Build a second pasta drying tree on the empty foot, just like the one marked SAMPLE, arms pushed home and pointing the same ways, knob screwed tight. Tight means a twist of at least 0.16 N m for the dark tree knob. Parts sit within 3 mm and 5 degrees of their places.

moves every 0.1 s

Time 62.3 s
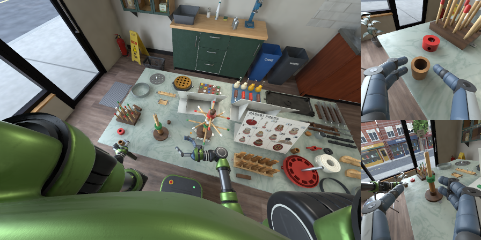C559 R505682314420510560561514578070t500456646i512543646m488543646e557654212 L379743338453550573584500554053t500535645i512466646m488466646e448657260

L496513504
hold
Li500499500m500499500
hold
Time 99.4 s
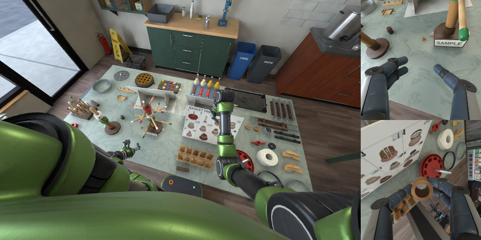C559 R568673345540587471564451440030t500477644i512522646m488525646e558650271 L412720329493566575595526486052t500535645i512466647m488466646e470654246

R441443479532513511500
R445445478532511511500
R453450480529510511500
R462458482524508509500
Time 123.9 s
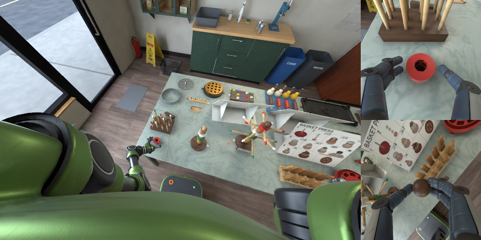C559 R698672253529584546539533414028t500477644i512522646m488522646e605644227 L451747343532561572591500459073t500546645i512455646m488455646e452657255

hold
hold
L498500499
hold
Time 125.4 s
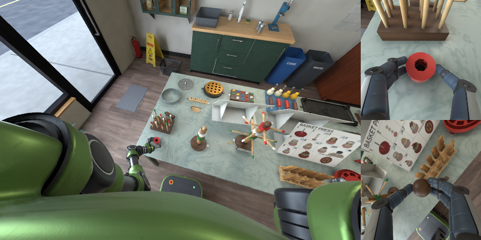C559 R698672253529584546539533414028t500477644i512522646m488522646e605644227 L451747343533562571591500459054t500536646i512465647m488465647e451657256

Lt500469489i500524493m500524494
L499492500t500471490
L499479500t500471490i500526493m500526494
L503461499500504498500
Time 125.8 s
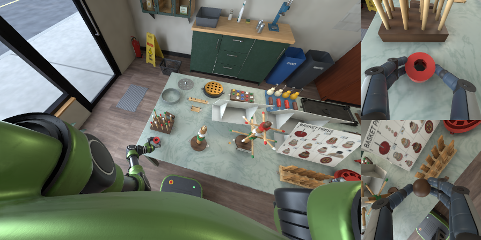C559 R698672253529584546539533414028t500477644i512522646m488522646e605644227 L451745344532562571591500459051t500533645i512466647m488465646e452657254

L511446498498511495500
L521435497496518493500
L531430496495524492500
L540430496495525493500
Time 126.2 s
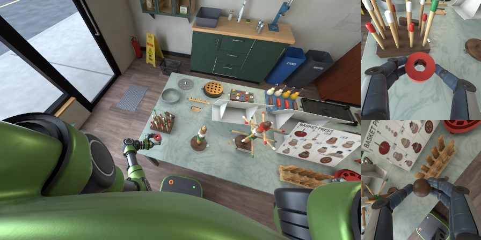C559 R698672253529584546539533414028t500477644i512522646m488522646e605644227 L457725343547562562583493445051t500533645i512466647m488465646e455656250

L548433498497523494500
L554436499499519497500
L558438500501515498500
L561440501502512500500
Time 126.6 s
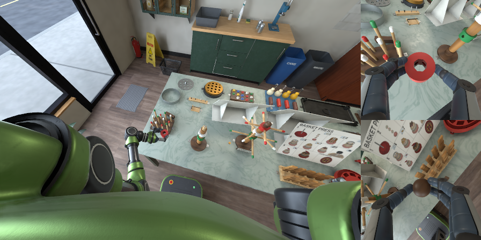C559 R698672253529584546539533414028t500477644i512522646m488522646e605644227 L475703342562562548568488427051t500533645i512466647m488465646e453656247

L562441502503510500500
L563442502503509501500
L563442501504508501500
L564443500504508501500
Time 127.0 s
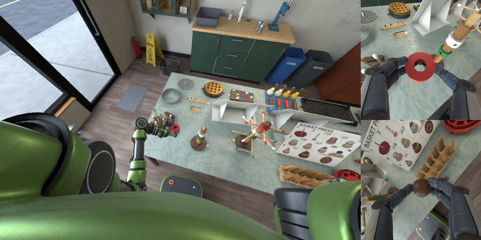C559 R698672253529584546539533414028t500477644i512522646m488522646e604644227 L496684342565563543560492421051t500533645i512466647m488465646e449656246

L565444499504508501500
L568447497503508501500
L570451495503508501500
L569459493503507500500
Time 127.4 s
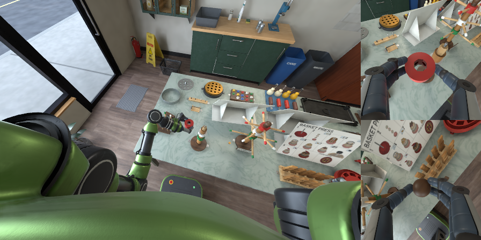C559 R698672253529584546539533414028t500477644i512522646m488522646e605644227 L519666341567563540553497415051t500533645i512466647m488465646e448657255

L565467491503506500500
L554480491502505500500
L540494492
L525506494501502499500
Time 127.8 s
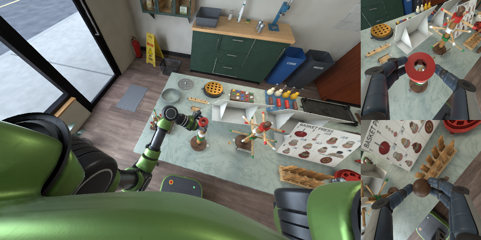C559 R698672253529584546539533414028t500477644i512522646m488522646e604644227 L538658338568563537548500412051t500533645i512466647m488465646e452657263

L512513497
L504512498
hold
hold
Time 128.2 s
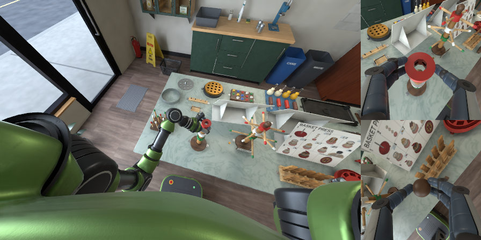C559 R698672253529584546539533414028t500477644i512522646m488522646e604644227 L541662338569562537548500412051t500533645i512466647m488465646e452657263

hold
L499500499
hold
L498500499
L497501499500500501500
L497503498500500502500
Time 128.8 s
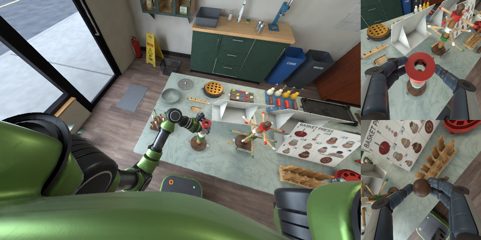C559 R698672253529584546539533414028t500477644i512522646m488522646e604644227 L541663338569562537548500412051t500533645i512466647m488465646e452657263

L497505498500500503500
L498506498500500503500
L498507498
L498507499
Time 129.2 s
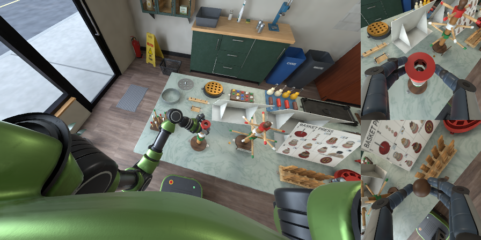C559 R698672253529584546539533414028t500477644i512522646m488522646e604644227 L541665338567564537548501412051t500533645i512466647m488465646e452657263

L498507499
L498506499
L499506499
L499506499
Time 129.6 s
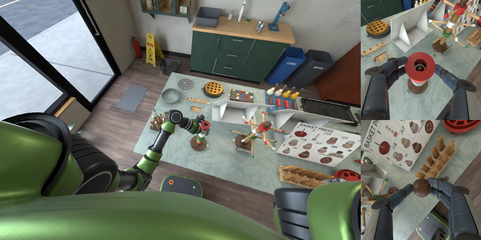C559 R698672253529584546539533414028t500477644i512522646m488522646e604644227 L541667338567564537548501412051t500533645i512466647m488465646e451657262

L499507499
L498507499
L498507499
L498506499
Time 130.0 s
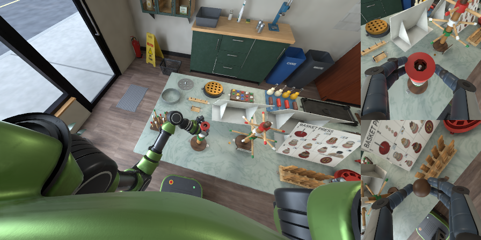C559 R698672253529584546539533414028t500477644i512522646m488522646e604644227 L541670338567564537548501412051t500533645i512466647m488465646e451657261

L499506499
L499506499
L499506499
L499507499
